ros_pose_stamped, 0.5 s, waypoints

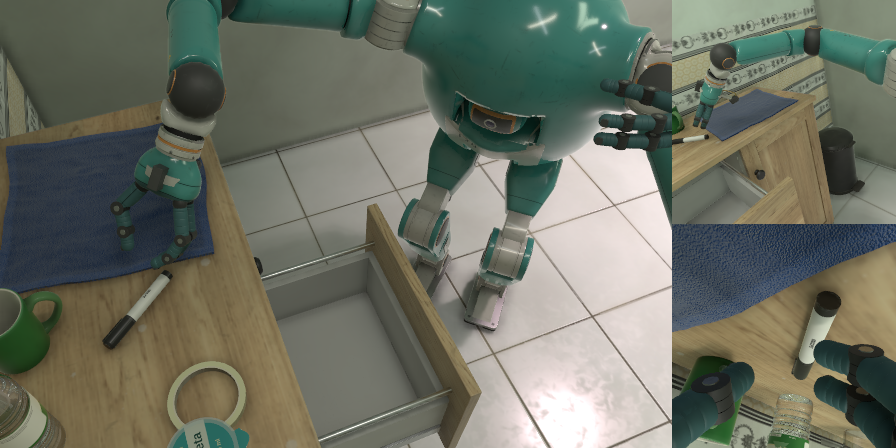R 704 -362 867, 63 -12 -76, -9 97 -22, 34, tips 0 -26 145, 12 25 147, -12 25 147. L 362 155 1044, 7 -99 -9, -96 -4 -27, 126, tips 0 75 145, 12 -74 147, -12 -74 147. Camera 1016 92 1524, -56 -27 -78, -43 90 -1
right_pose: {position: {x: 0.7040, y: -0.3618, z: 0.8668}, orientation: {x: -0.079, y: 0.936, z: -0.092, w: 0.331}}
right_gripper: {position: 0.0338}
right_thumb: {thumb_x: 0.0000, thumb_y: -0.0259, thumb_z: 0.1451}
right_index: {index_x: 0.0115, index_y: 0.0250, index_z: 0.1469}
right_middle: {middle_x: -0.0115, middle_y: 0.0250, middle_z: 0.1469}
left_pose: {position: {x: 0.3619, y: 0.1545, z: 1.0443}, orientation: {x: 0.467, y: -0.572, z: 0.552, w: 0.387}}
left_gripper: {position: 0.1261}
left_thumb: {thumb_x: 0.0000, thumb_y: 0.0752, thumb_z: 0.1454}
left_index: {index_x: 0.0115, index_y: -0.0741, index_z: 0.1465}
left_middle: {middle_x: -0.0115, middle_y: -0.0741, middle_z: 0.1465}

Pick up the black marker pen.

right_pose: {position: {x: 0.7092, y: -0.3503, z: 0.8475}, orientation: {x: 0.015, y: 0.988, z: -0.028, w: 0.149}}
right_gripper: {position: 0.0340}
right_thumb: {thumb_x: 0.0000, thumb_y: -0.0260, thumb_z: 0.1451}
right_index: {index_x: 0.0115, index_y: 0.0253, index_z: 0.1469}
right_middle: {middle_x: -0.0115, middle_y: 0.0254, middle_z: 0.1469}
